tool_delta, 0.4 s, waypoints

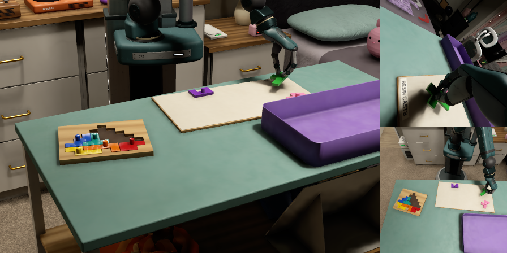R 294 649 1667, -5 99 -11, 88 0 -47, 5, tips 15 36 125, 23 55 125, 7 57 126. Camera 712, 1 45 89, 100 -1 0

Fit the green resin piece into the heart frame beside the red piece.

R404462496503499519495t500507498i499498499m499495498
